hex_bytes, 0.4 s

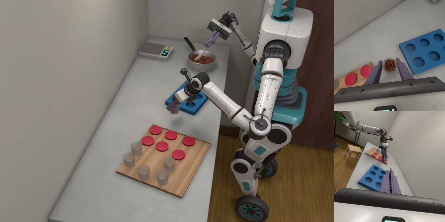R 226 866 1640, -53 24 -82, -82 -40 41, 3. L 40 997 1274, -41 82 41, 70 0 71, 51. Base. Camera 1091, 1 63 78, 100 -1 0

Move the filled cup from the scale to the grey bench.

800800800800800800FFF68C8089D78008008009D8800800800
